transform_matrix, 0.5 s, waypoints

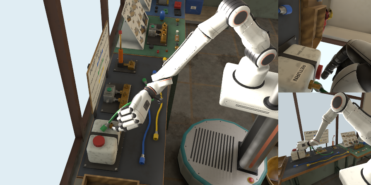R 635 527 160, 82 35 -46, -37 93 6, 23, tips 22 34 176, 22 94 178, 9 62 106, -14 57 94, -31 56 84. Camera 352 1202 1115, 18 -67 -72, -95 -30 4
matrix: -0.448 -0.367 0.815 0.635 -0.122 0.928 0.351 0.527 -0.886 0.058 -0.460 0.160; gripper: 0.023; thumb: 0.022 0.034 0.176; index: 0.022 0.094 0.178; middle: 0.009 0.062 0.106; ring: -0.014 0.057 0.094; little: -0.031 0.056 0.084

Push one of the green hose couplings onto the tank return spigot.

matrix: -0.451 -0.364 0.815 0.635 -0.122 0.930 0.347 0.526 -0.884 0.057 -0.464 0.160; gripper: 0.020; thumb: 0.021 0.037 0.177; index: 0.021 0.095 0.179; middle: 0.009 0.062 0.105; little: -0.030 0.056 0.084
